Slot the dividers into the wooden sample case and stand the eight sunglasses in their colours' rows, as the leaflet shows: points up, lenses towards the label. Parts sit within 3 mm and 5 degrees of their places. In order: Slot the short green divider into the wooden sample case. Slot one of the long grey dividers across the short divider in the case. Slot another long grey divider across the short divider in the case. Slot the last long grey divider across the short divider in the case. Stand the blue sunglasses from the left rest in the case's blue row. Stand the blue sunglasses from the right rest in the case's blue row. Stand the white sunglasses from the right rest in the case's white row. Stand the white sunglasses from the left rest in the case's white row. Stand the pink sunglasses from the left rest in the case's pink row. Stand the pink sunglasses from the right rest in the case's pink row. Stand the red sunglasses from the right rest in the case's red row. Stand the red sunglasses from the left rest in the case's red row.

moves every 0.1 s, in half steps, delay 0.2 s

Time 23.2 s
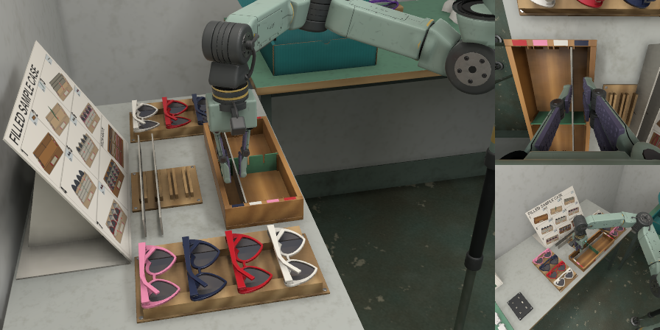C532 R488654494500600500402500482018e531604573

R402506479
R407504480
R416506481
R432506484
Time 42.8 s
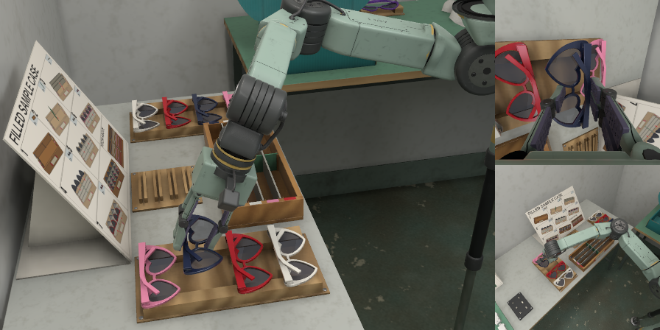C532 R475653443458591496409458493039e523599533

R481500553500540500500
R481500553503538500500
R481498553503540500500
R481500553500540500500
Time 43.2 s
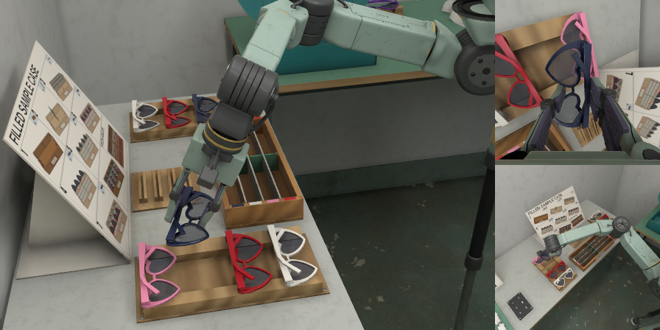C532 R472649452459591507411458517039e524596534

R481502553500540500500
R481500553500540500500
R481500553500540500500
R481500553500540500500
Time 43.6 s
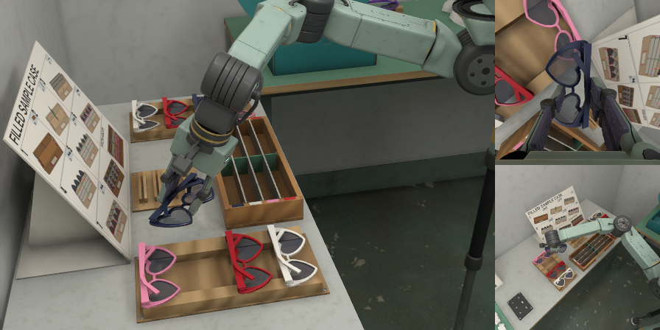C532 R468649463463591518419458541039e524595535

R483502552502538499500
R483500552502540499500
R482500554501540502500e496510505
R483500552501540502500
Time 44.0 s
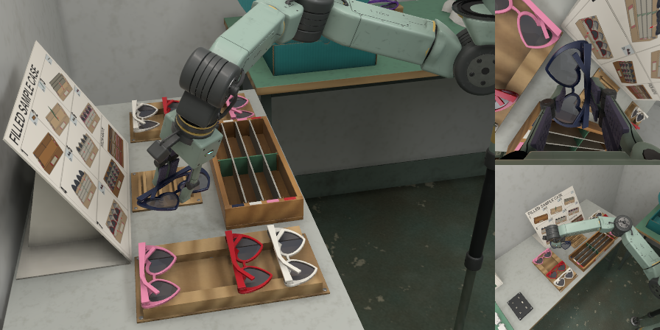C532 R465649473469591528433459562039e524595537

R481502553500540500500
R481506553500540500500
R482518554500538500500
R482538557503538500500
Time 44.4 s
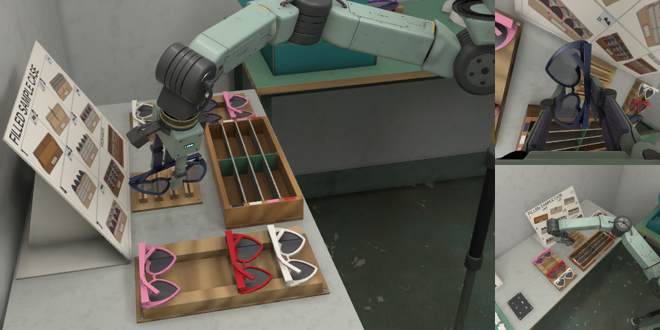C532 R461649484479591536454458578039e524597537

R479556557503534500500
R481558550500528500500
R488548535498518501500
R494526519500510500500
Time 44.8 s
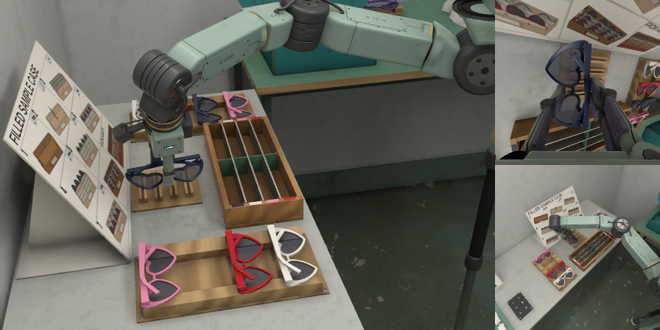C532 R457656496489591541476458587039e523602539

hold
hold
R502500499
R500502500
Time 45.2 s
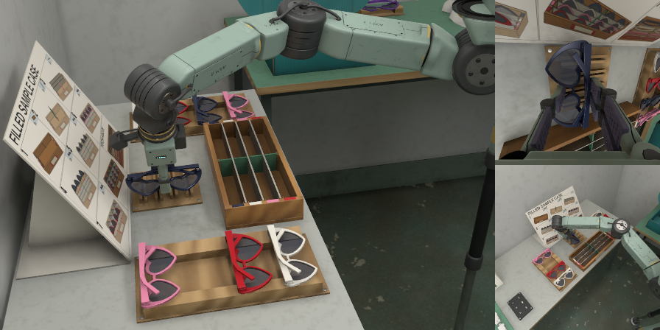C532 R455662500493591541484458589039e522605540

R500510500
R500518500500500503500
R500524500
R500522500498500501511
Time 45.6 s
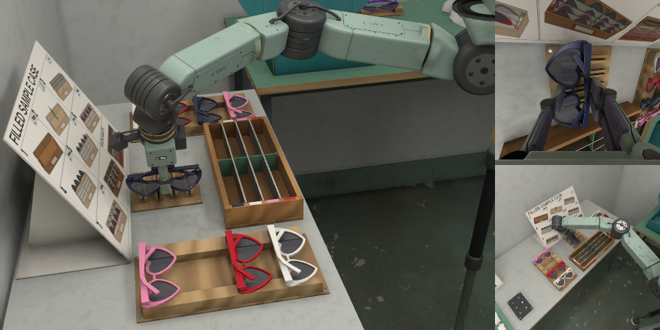C532 R455663500493591541484458589039e522606540

R500514500
hold
hold
R500496497
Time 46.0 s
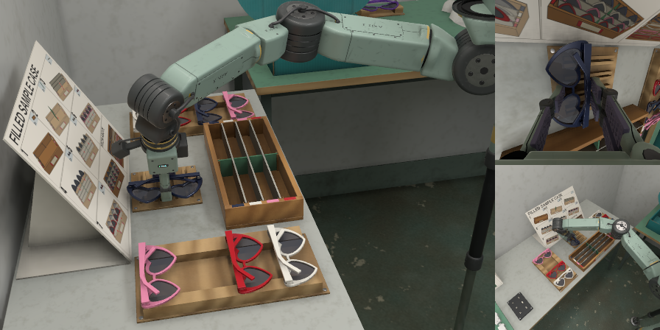C532 R455667500492591541484458590044e522607541

R504476488
R507456475503500500472
R518456463511500502500e505466455
R530470452522500504500e507468437
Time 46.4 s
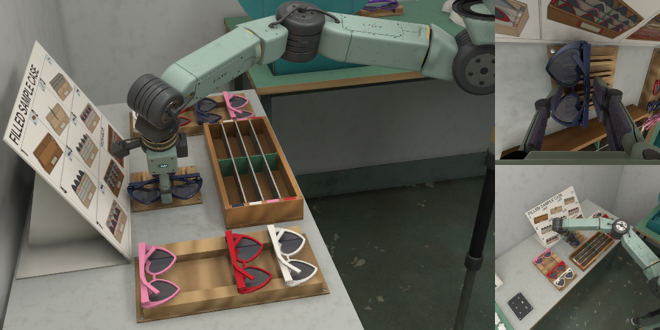C532 R455665500492591541484458590051e522607541

R538486443531500505500e508478418
R541496444533500506500e511484411
R535500453528500505500e511492421
R529500465522500504500
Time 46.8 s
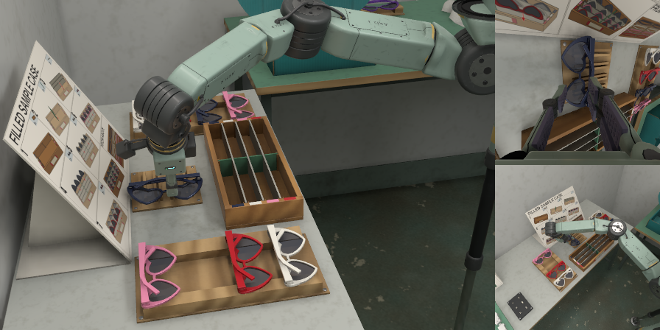C532 R461659490490584553485446583030e523601529

R516502481
R504502492506500501500
R500500500
hold
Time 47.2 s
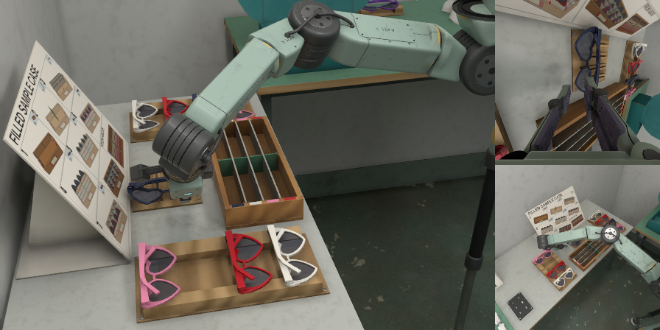C532 R467659483487575565487433574023e525600517

R501504502
R498518514507502500500e500504493
R494536526514502500500e501510487
R493542532514502500500e500512493
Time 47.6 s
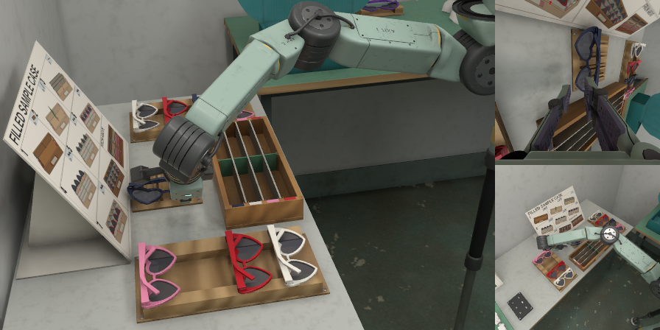C532 R467659483487574566487433573023e525600516

R493536532
R495522531
R495514528500500500478
R497504517
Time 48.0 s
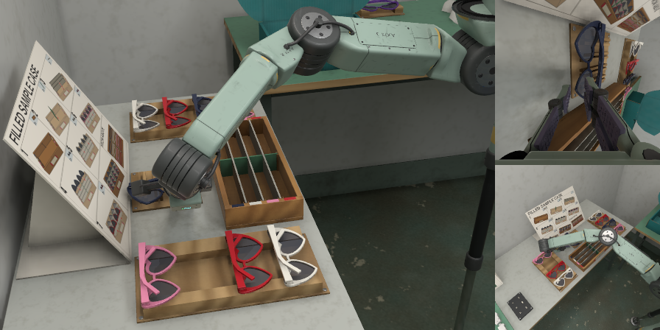C532 R465666489488569572488427568023e525603515

hold
hold
hold
hold
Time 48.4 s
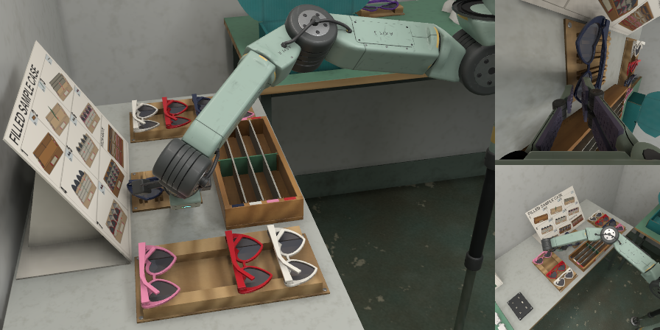C532 R465668492488569572488427568011e524603519

hold
hold
hold
hold
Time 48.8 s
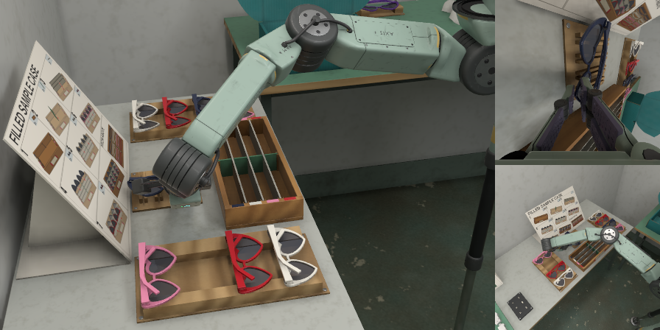C532 R465667492488568572488427567009e524602518

R500480497
R501456494
R501438494496496498500
R502440496494490495500
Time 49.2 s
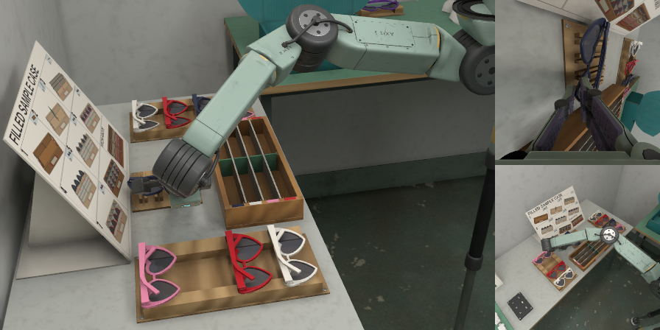C532 R465666492488568573488426566008e524602518

R503442500491480491500
R504446502491472487500
R505450504490468485500
R505454504488468484500
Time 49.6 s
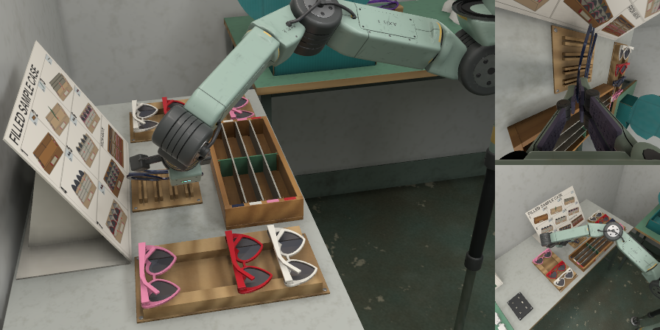C532 R465654492485571569481429568004e526594521

R508456504488468484500
R509460506488468484500
R510468507488468484500
R513480508488468484500
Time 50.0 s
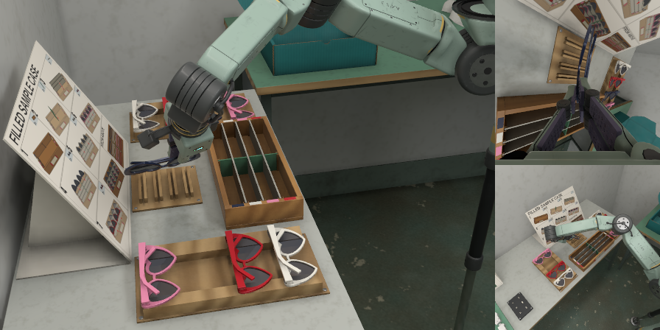C532 R466644492478578559458438566004e529585531

R514488510488468484500e508494556
R518494512488468484500e502508562
R518498512488468484500e501514560
R518498512488468484500e500518559
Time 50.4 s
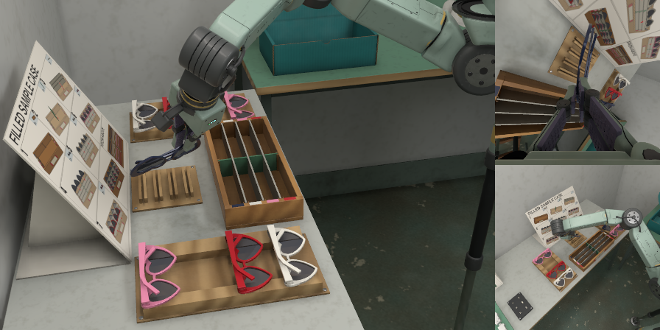C532 R469639494475585547437449558004e531580542

R518498512490466483500e500526559
R518498514488468484500e503524557
R518498514488468484500
R518496512490468485500
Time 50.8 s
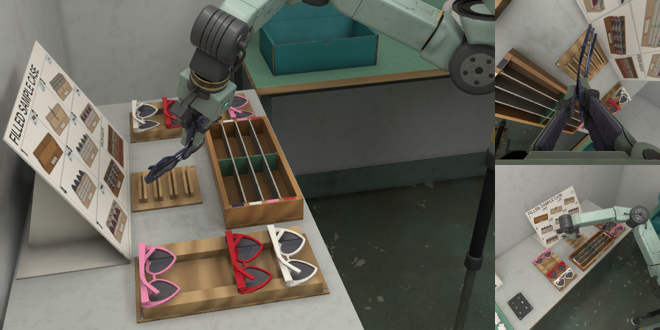C532 R473638496475591534419461545004e531584554

R520498511488466484500
R520498511488468484500
R519498513488468484500
R518496512488468484500
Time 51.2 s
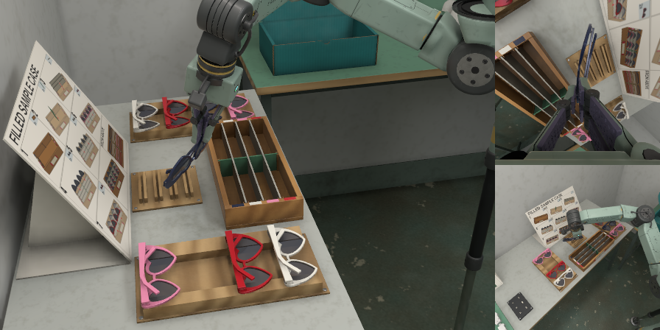C532 R477638499479595521407474526004e533586565

R518498512488468484500
R518498512490466483500
R521498512490466483500e510512527
R521500512488468484500e510508525
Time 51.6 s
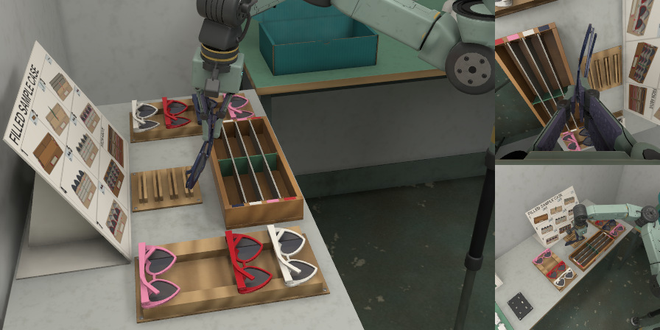C532 R481637501487599509401486506004e535590572

R521506512490470485500e507518524
R521514512490470485500
R518518512491474487500
R514516510493480490500
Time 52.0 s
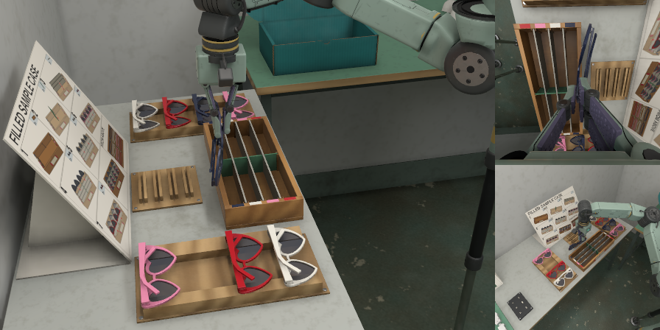C532 R485637504497600499401497483004e537593577

hold
R502504503
hold
R500500500500500500500
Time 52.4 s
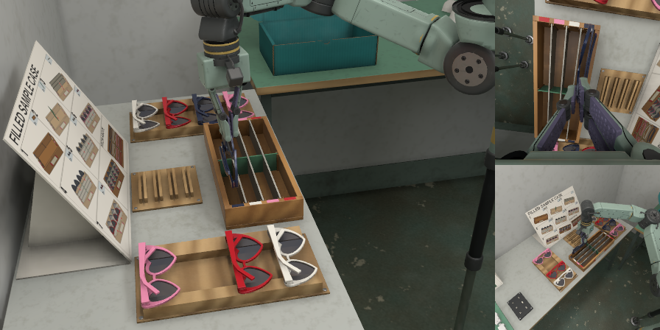C532 R488640505504600495405502469004e537598581

R500502500
R502518499
R503534500
R501540502
R500538500
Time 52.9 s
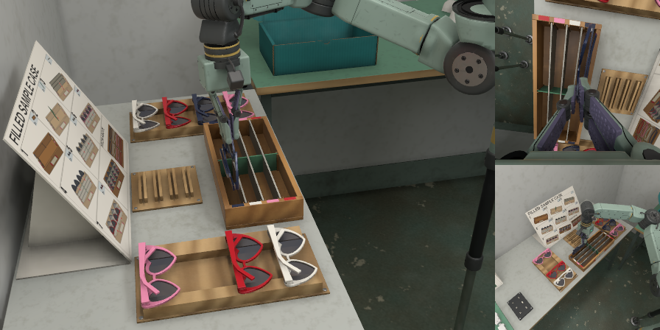C532 R488643506504600495405502469004e537598581

R499536498
R497538500
R497538500
R500536500
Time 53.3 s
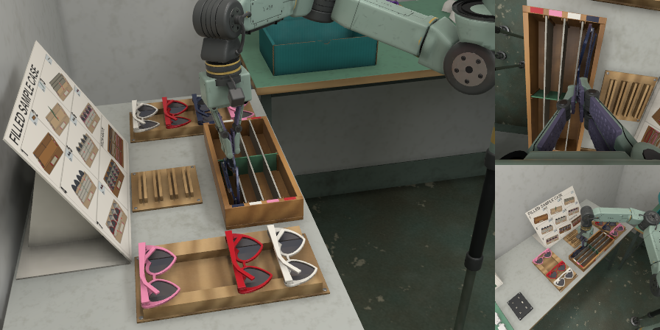C532 R488651506504600495405502469004e537602582

R500524500
R500512500500500500510
R500504500500500500509
hold
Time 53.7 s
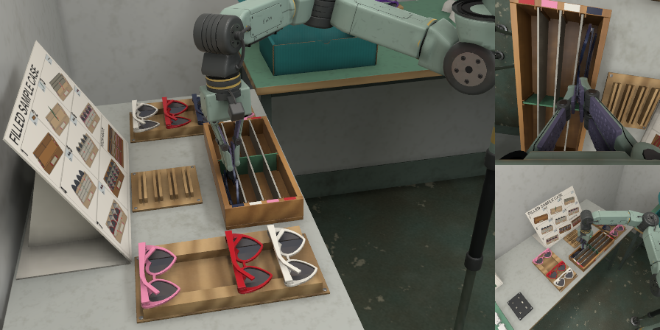C532 R488657506504600495405502469004e536606583

hold
hold
hold
R500474503
R498450514500500503535
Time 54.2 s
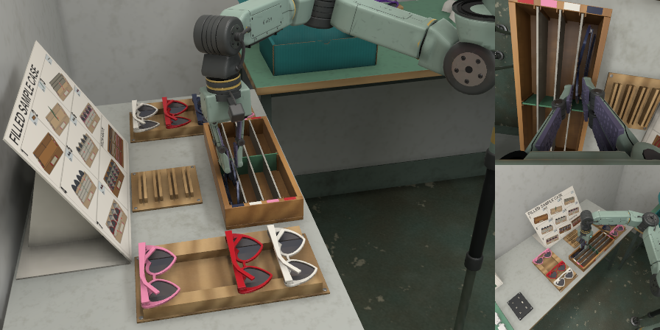C532 R488657506504600495405502469015e536606583

R491452546499502508500
R485474579498504514500
R480492600498506518500
R481500604498506521500
